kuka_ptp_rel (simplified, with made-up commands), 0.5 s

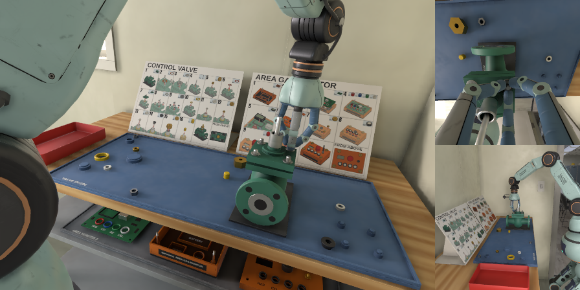R joints 28 22 93 5 59 90, 445 -231 1024, 0 1 -100, -50 -86 0, 11, tips 0 -12 145, 13 4 145, -12 9 146. Torso joints 270. Base. Camera -106 -242 1238, 86 30 -41, 36 -93 6

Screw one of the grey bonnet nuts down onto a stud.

PTP_REL {A1 0.10, A2 -0.15, A3 0.40, A4 0.18, A5 -0.61, A6 0.23}
GRIP(24.0)
SET_thumb({thumb_x 0.0, thumb_y -14.5, thumb_z 4.8})
SET_index({index_x 19.6, index_y 5.7, index_z 7.2})
SET_middle({middle_x -17.4, middle_y 13.9, middle_z 8.3})
